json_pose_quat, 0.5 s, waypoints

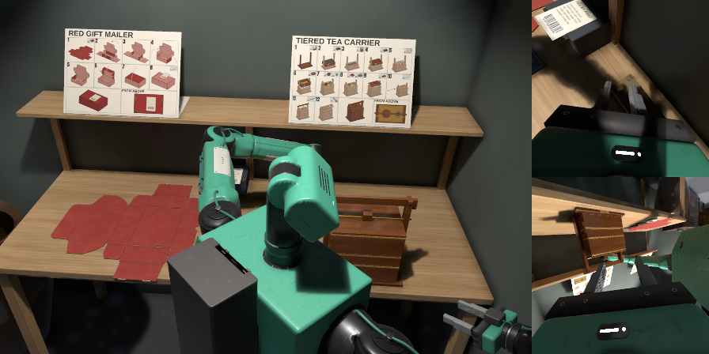R 425 -229 987, 0 96 -28, -100 -1 -2, 55. L 620 615 881, -2 69 -73, 100 1 -2, 33. Base. Camera -415 -506 1868, 54 64 -55, 77 -64 1
{"right": {"position": [0.425, -0.229, 0.987], "rotation": [0.429, -0.573, 0.559, 0.418], "gripper": 0.055}, "left": {"position": [0.620, 0.615, 0.881], "rotation": [0.268, -0.656, -0.658, -0.255], "gripper": 0.033}, "base": [0.000, 0.000, 0.000]}

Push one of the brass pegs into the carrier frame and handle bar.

{"right": {"rotation": [0.430, -0.572, 0.559, 0.419]}, "left": {"position": [0.625, 0.631, 0.877], "rotation": [0.276, -0.655, -0.650, -0.268]}}
